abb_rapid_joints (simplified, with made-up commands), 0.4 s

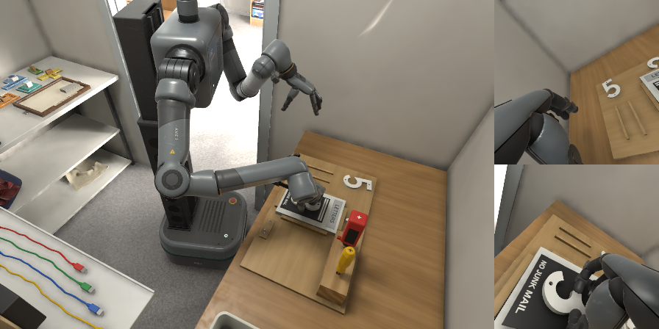R joints -1 54 -11 109 77 -63 -43, 482 -303 45, 0 1 -100, 52 85 1, 12, tips 17 26 108, 26 65 109, 6 45 63, -13 42 57. L joints 21 -3 -48 123 -18 -115 45, 437 -28 244, 0 0 -100, -100 0 0, 96, tips 17 13 122, 29 -106 123, 6 -107 125, -18 -107 121. Torso joints 686. Base. Camera 350 -965 875, -8 70 -71, 99 12 1
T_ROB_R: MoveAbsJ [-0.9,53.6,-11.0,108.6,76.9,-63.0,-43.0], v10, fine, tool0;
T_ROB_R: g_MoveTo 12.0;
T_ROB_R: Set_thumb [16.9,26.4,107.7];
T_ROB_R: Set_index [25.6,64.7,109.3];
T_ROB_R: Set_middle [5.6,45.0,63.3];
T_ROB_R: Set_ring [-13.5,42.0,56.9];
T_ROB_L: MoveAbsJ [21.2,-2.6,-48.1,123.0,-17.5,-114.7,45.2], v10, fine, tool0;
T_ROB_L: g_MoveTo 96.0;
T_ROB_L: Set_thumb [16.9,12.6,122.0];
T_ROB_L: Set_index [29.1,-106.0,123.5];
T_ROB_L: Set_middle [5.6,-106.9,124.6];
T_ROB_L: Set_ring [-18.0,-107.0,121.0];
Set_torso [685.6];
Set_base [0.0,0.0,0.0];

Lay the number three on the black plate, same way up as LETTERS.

T_ROB_R: MoveAbsJ [-0.9,52.5,-11.6,107.1,76.9,-61.9,-43.7], v30, fine, tool0;
T_ROB_R: g_MoveTo 0.0;
T_ROB_R: Set_thumb [18.0,32.2,104.8];
T_ROB_R: Set_index [24.6,56.7,105.9];
T_ROB_R: Set_middle [5.6,45.0,63.2];
T_ROB_R: Set_ring [-13.4,42.1,56.9];
T_ROB_L: MoveAbsJ [21.3,-2.6,-48.1,122.9,-17.5,-114.7,45.2], v10, fine, tool0;
